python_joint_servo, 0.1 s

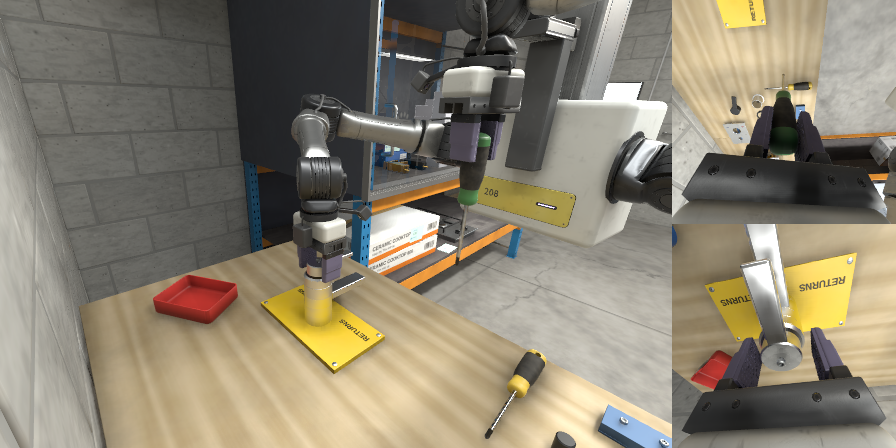R joints 103 30 -111 99 -81 74 57, 532 -124 131, 0 0 -100, -14 99 0, 62. L joints 141 25 -113 111 134 -79 155, 393 69 366, -1 2 -100, -99 12 1, 28. Torso joints 324. Base. Camera 804 343 426, -52 -78 -36, -84 55 2
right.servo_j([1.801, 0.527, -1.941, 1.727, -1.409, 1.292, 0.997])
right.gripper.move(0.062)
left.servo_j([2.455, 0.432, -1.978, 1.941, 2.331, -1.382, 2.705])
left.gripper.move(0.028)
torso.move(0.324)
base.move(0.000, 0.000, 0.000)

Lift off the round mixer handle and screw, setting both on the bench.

right.gripper.move(0.022)
left.servo_j([2.455, 0.432, -1.977, 1.940, 2.331, -1.382, 2.705])
left.gripper.move(0.000)
